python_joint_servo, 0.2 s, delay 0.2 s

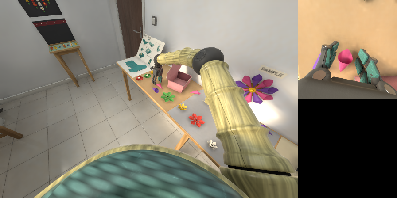R joints 103 -8 39 50 -41 -63 -9, 931 137 813, 1 0 -100, 75 -66 0, 60. Torso joints 602. Base. Camera 127 19 1449, 65 16 -75, 25 -97 0
arm.servo_j([1.799, -0.146, 0.673, 0.871, -0.715, -1.095, -0.156])
arm.gripper.move(0.060)
torso.move(0.602)
base.move(0.000, 0.000, 0.000)

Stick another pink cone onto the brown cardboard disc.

arm.servo_j([1.787, -0.149, 0.666, 0.865, -0.716, -1.085, -0.157])
